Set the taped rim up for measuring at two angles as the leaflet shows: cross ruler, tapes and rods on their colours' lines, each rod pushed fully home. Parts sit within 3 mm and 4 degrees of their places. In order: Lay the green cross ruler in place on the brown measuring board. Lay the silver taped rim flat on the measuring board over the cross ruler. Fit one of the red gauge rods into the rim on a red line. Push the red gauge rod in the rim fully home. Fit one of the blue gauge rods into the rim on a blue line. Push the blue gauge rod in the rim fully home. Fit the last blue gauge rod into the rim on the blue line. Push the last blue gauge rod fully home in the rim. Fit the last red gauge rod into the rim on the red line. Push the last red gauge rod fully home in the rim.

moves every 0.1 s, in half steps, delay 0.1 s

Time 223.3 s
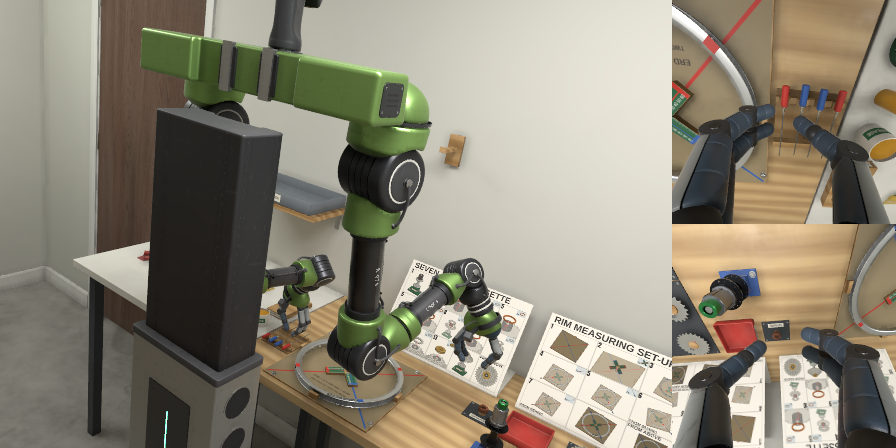C517 R618662543512597519419499559038t500472645i512527647m488527647e534639494 L496705620500600500419500559020t500519646i512482646m488482646e442639558

R599408397515516487500 L498498498
R591416405513514487500
R574432424510512490500
R556448443506508491500
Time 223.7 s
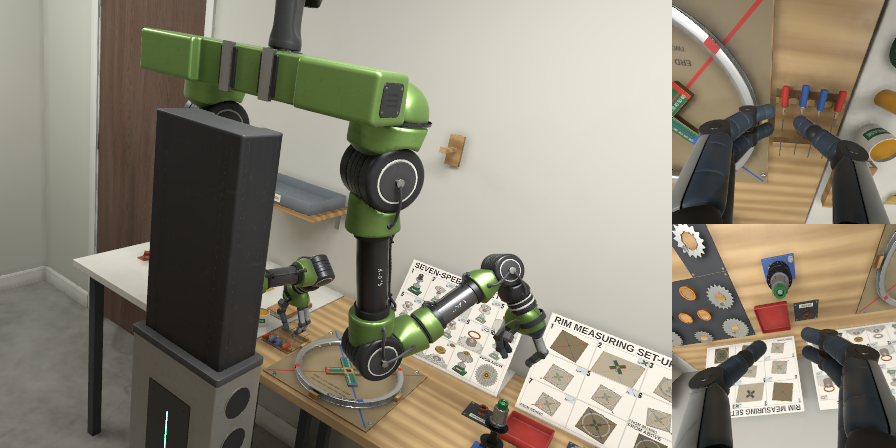C517 R636647526521594526424499565038t500472645i512527647m488527647e542638495 L496705620500600500419500559020t500519646i512482646m488482646e442639558

R530470468503506495500
R512486484501502496500
hold
hold
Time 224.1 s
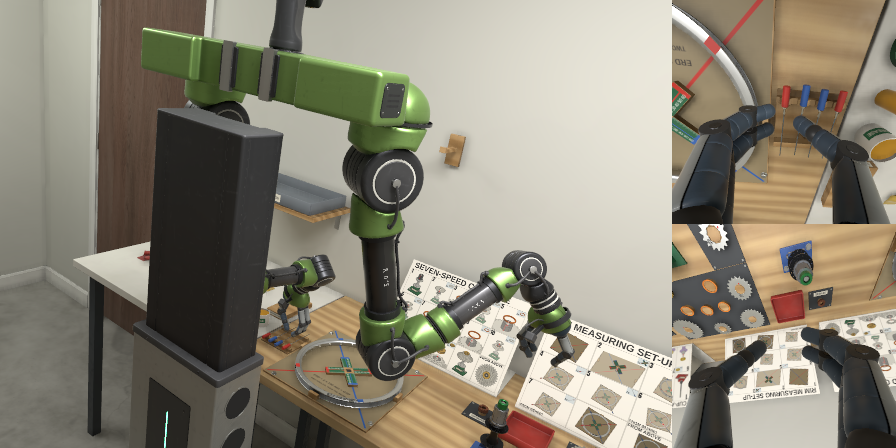C517 R641642520525593528426499568038t500472645i512527647m488527647e545637495 L496705620500600500419500559020t500519646i512482646m488482646e442639558

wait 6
R496498499
L498500500
R496498501
hold
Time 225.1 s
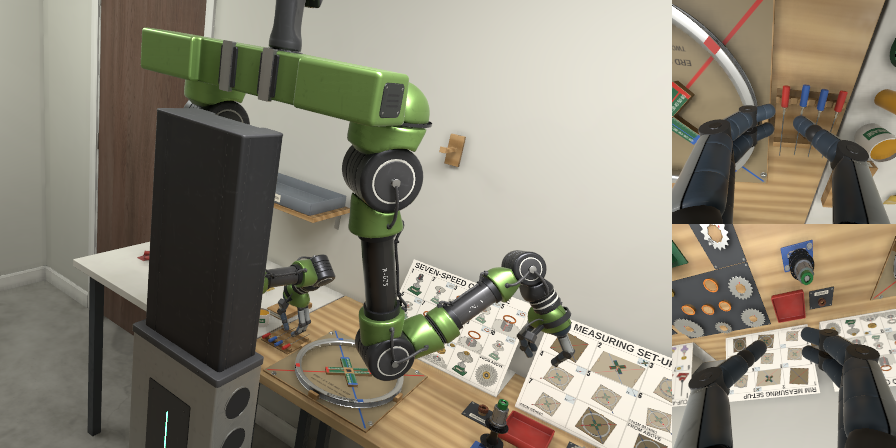C517 R641642520525593528426500568038t500472645i512527647m488527647e545637495 L496705620500600500419500559020t500519646i512482646m488482646e442639558

R496498499
hold
hold
L505502515504500499500
L513506534509500498500
